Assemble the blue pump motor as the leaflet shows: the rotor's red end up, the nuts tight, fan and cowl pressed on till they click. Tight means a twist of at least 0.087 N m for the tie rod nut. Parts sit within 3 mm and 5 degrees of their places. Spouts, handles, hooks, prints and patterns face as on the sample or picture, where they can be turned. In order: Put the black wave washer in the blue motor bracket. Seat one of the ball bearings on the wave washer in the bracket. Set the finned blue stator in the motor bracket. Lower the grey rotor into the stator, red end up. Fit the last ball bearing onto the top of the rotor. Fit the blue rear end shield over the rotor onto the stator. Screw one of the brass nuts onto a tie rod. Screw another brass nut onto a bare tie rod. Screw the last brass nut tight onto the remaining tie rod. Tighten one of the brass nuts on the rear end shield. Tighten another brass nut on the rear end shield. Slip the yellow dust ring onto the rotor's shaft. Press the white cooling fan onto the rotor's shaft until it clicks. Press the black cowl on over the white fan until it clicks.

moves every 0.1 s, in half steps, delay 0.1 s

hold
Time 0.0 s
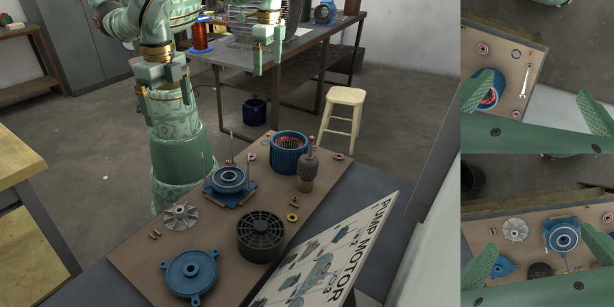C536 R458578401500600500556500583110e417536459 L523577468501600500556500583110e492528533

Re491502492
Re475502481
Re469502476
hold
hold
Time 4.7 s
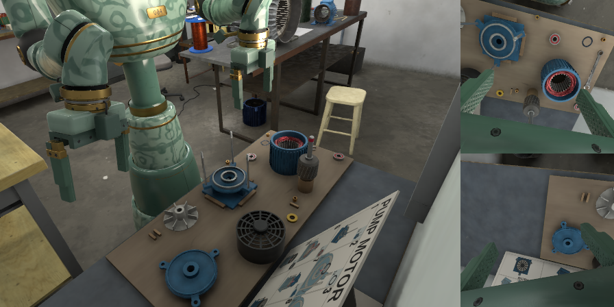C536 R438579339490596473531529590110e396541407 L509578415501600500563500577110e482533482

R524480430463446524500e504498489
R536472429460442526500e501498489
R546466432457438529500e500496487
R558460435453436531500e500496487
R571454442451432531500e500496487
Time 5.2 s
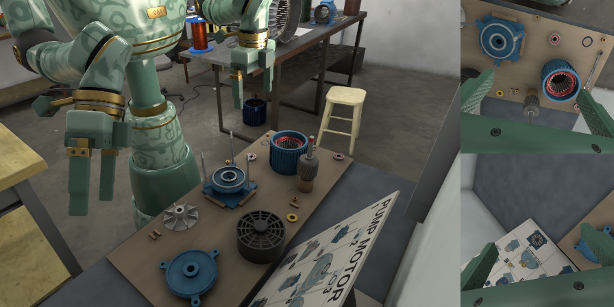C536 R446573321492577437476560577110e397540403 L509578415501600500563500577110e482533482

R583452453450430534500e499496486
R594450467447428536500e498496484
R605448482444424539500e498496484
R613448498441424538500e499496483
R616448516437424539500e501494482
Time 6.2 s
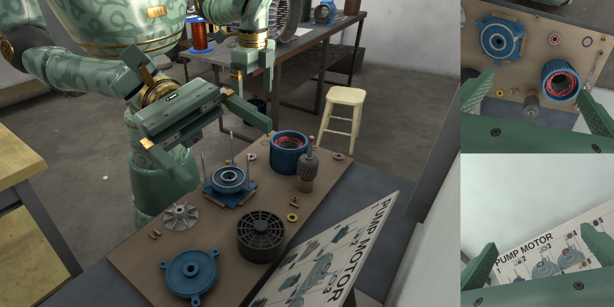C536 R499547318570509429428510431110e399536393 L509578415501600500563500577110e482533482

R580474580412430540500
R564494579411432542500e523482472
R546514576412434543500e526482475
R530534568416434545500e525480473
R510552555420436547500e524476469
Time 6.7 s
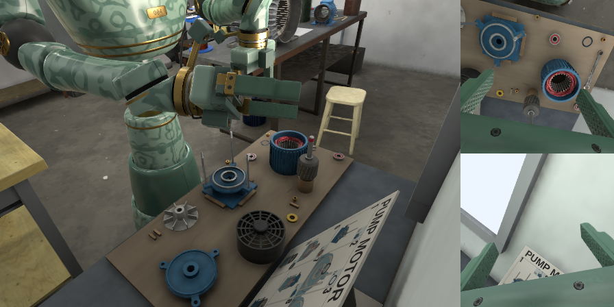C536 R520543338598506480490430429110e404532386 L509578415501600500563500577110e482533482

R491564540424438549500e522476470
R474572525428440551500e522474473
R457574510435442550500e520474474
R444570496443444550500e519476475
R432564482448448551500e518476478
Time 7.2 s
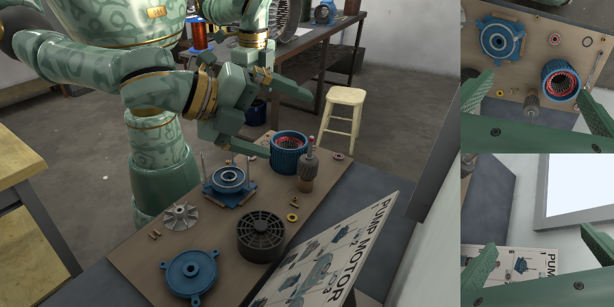C536 R517561347585550515551414500110e410526379 L509578415501600500563500577110e482533482

R425556469453452550500e518476478
R420544463457454549500e517476479
R418534457464458548500e516480482
R422522455469464545500e515480483
R426514457474468541500e512482486
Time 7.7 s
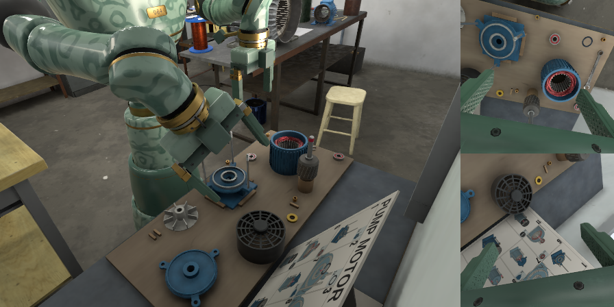C536 R497575339545588515569454557110e414520373 L509578415501600500563500577110e482533482

R430504459478472537500e511484489
R436498461483478534500e511488491
R447494465485482529500
R458494472488484524500
R466494479490488520500
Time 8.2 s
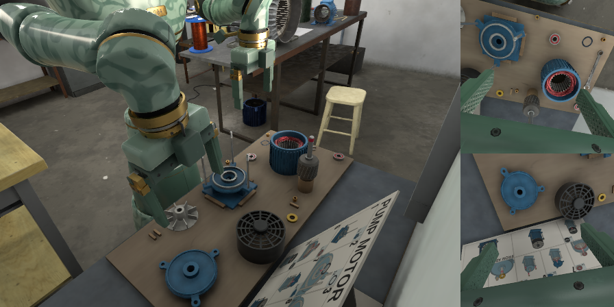C536 R479577329512599504561489578110e416516370 L509578415501600500563500577110e482533482

R475494484494492515500
R485496491496496508500
R495498496500498503500
hold
R501498502
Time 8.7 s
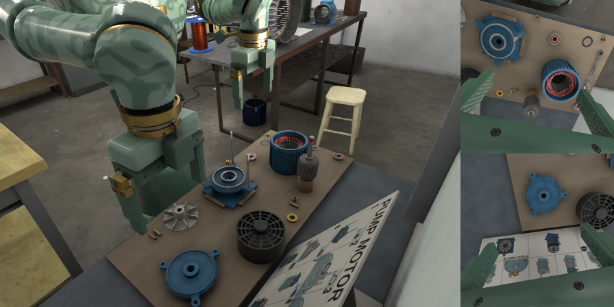C536 R474576325500600500556500583110e417515369 L509578415501600500563500577110e482533482

hold
hold
hold
L502498509500502500460
L506500521500506500460
L511502537500510500460
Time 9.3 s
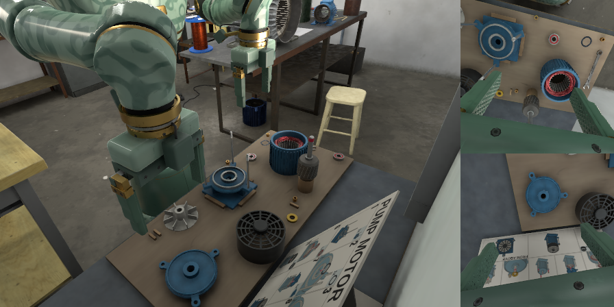C536 R474576325500600500556500583110e417514369 L510577416501600500564499577077e482533482

L516504553500514500474
L521504572500520500500
L526506586500522500500
L529508592500524500500
L527506590500524500500e517512580
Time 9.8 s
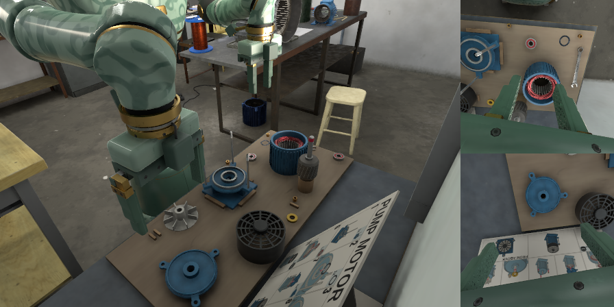C536 R474576325500600500556500583110e417514369 L515579434501600499576500565044e483538496

L523504578501522502500
L519504564501518502500
L513504543502512499500
L507502525502506499500
L504500512
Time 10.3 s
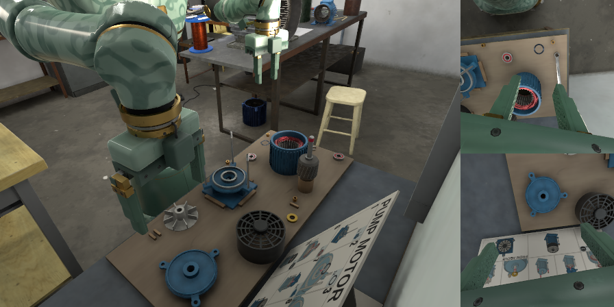C536 R474575325500600500556500583110e417515369 L521580451501600499586499552044e486540513

hold
hold
hold
hold
R498508501e506514508 L498508501e500508500
R498524501e507532509 L498524501e499524498
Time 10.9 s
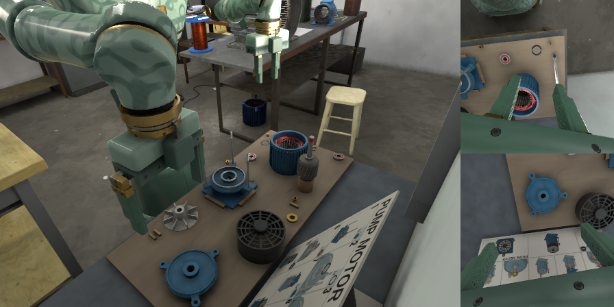C536 R474576325500600500556500583110e417515369 L521580451501600500586499551044e486540514

R500540503e506544508 L498540501e497538500
R501550502e506546505 L500550500e497542500
R500548500e506544505 L500548500e500542500
R500544500e505546504 L500544500e499542498
R500540500e502546503 L500540500e498544497
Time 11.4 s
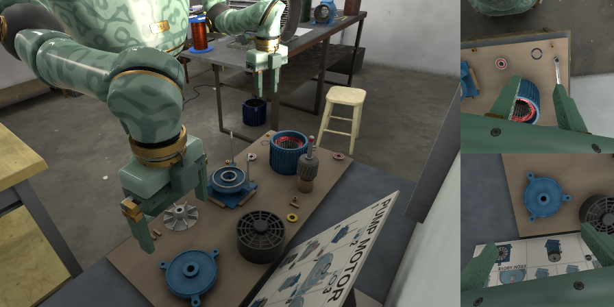C536 R474587325500600500556500583110e418525371 L521592452501600500586499551044e486549514

R498540501e502548503 L500540500e498544497
R498540501e504548505 L500540500e496544498
R500540500e504546505 L498540501e495544496
R500530500e504546505 L498530501e491544492
R500514500e504538505 L500516500e489534489
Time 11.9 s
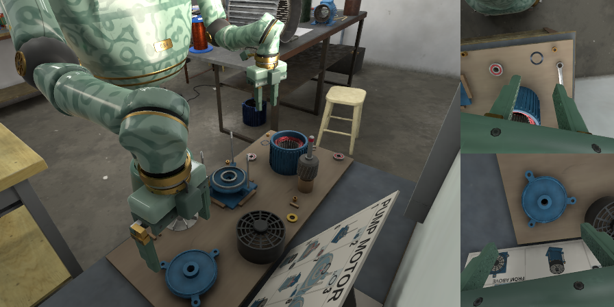C536 R474598325500600500556500583110e419538372 L521603452501600500586499551044e485560514

Le493516491
hold
hold
hold
hold
L500498500
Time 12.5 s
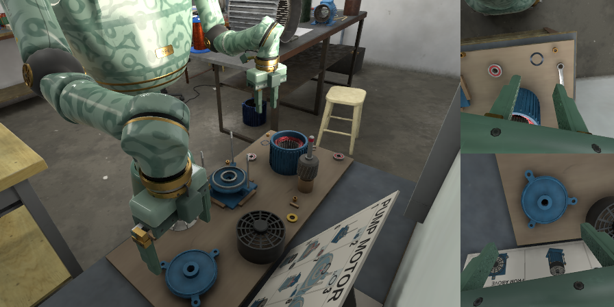C536 R474599325500600500556500583110e419542373 L521604451501600500586499551044e483565512

R500498500e501514502 Le495512494
Re501526502 Le492526486
Re500534500 Le488534481
Re502534499 Le486534478
R500500500e503530500 Le484530477
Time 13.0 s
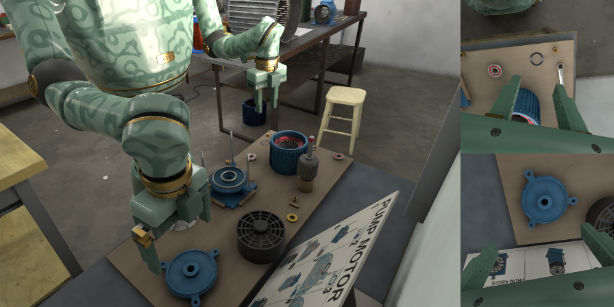C536 R474599325500600500556500583110e420547373 L521604452501600500586499551044e482569510

Re503524500 Le487524480
L500500500
hold
hold
hold
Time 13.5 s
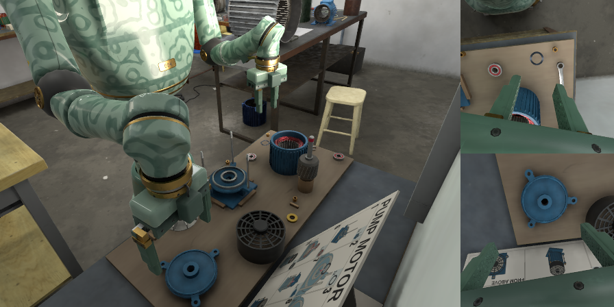C536 R474599325500600500556500583110e420552373 L521604451501600500586499552044e479574506

L498500501
R498492501 L498492501
R498480501 L500482497e501500492
R500464500 L501466494497500500500e574488536
R502452499 L501456502500500500500e631470570
R503432500 L501442507e661442570
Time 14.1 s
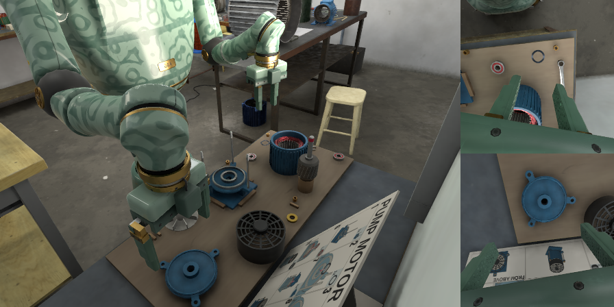C536 R473595325500600500556500583110e421552373 L521600450502600499586499551044e485573508

R501412502 L499424506e667414552
R500414500 L499424506e640408533
R500430497497500500500e494472469 L499438506e596420516
R499444498498500501500e453462433 L497448502e569432507
R493448498e449454428 L497448500e558436500
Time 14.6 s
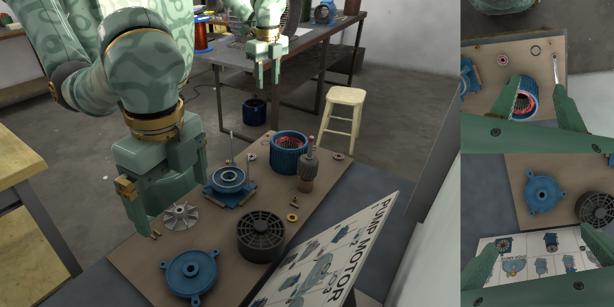C536 R475575325501600499556500583110e426548371 L521583452502600499586498551044e521554519

R496444498e458446434 L498446501e554436498
R498442501e462440441 L501448502e546436497
R497454502e472450458 L501460502501500502500e533450497
R496472501e483468475 L500474500e520468497
R497488500 L498488501e510484500
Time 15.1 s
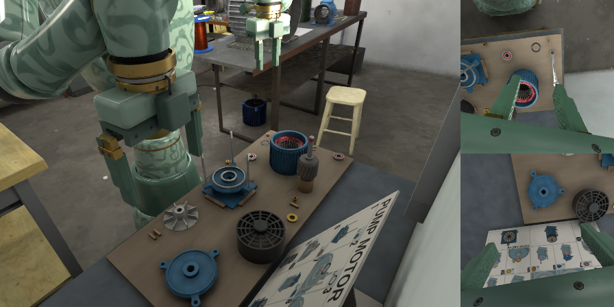C536 R474561325500600499556501583110e415534356 L521570452502600500586499551044e534538519

hold
hold
hold
R498500501
R498506501e490494490 L499506498e510490503
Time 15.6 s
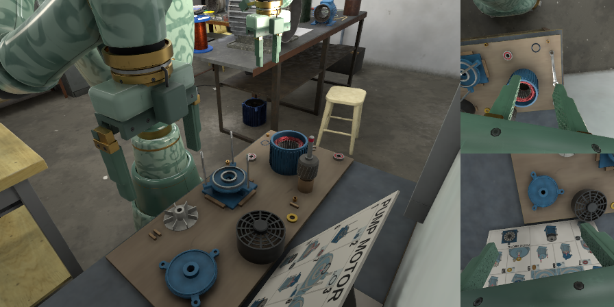C536 R474560325500600500556500583110e414532354 L521569452501600500586499551044e535536519

R500516500500502500500e480490478 L499516498e519480505
R499526498e478496474 L500526500e525484506
R499536498e480508475 L501536502e524496504
R500546500e483518478 L501544502e521508504
R500554500e485524481 L500552500e517516502
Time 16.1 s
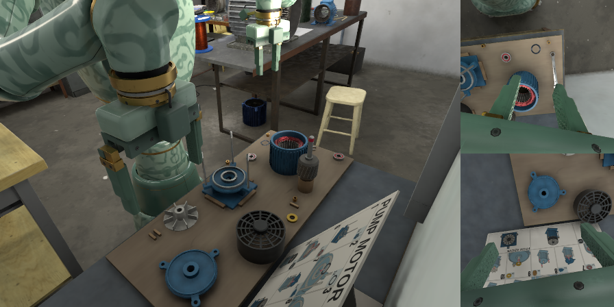C536 R474567325500600500557500582110e410532350 L521576452501600500586499551044e540533520

R500552500e489528486 L500552500e513522500
R498544501e493528488 L500546500e512524499
R498540501e493528488 L500540500e512526499
R499542498e495528486 L498540501e512528499
R500544500e496532488 L498542501501498502500e512530499
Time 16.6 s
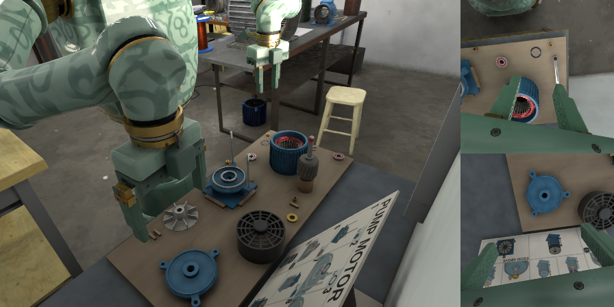C536 R474580325500600500556500583110e407539346 L521589451501600500586499551044e543539520

R500540500e497532490 L500540500e510530497
R498536501e497530490 L500538500e510528497
R498534501e497528490 L498536501e512526499
R498538501e497530490 L498538501e512528499
R500538500e499530488 L500538500e510530497
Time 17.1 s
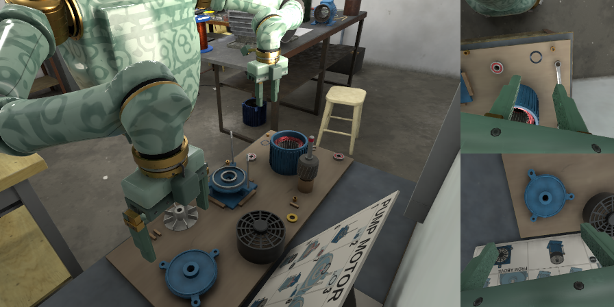C536 R474591325500600500556500583110e405548343 L521600452500600501586499552044e546547519

R500538500e499530488 L500538500e510530497
R499538498e499530488 L500538500e510530497
R498536501e499528488 L500536500e510528497
R498534501e499528488 L498534501e510528497
R498536501e499528488 L498534501e512526496
